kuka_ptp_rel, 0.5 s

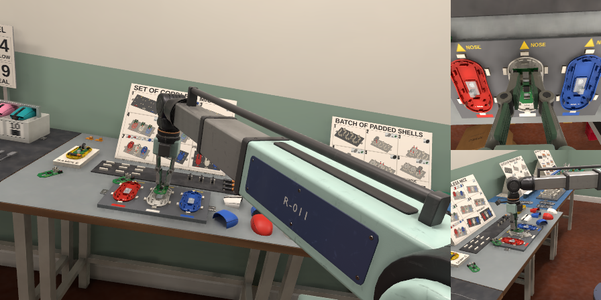R joints 59 89 147 145 0 -89 31, 439 -642 857, 0 0 -100, -100 -1 0, 15. Torso joints 613. Camera 290 207 1275, -2 -94 -33, -99 -3 16

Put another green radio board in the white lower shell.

PTP_REL {A1 0.01, A2 -0.81, A3 0.4, A4 0.4, A5 0.00, A6 0.81, A7 -0.01}
GRIP(6.7)
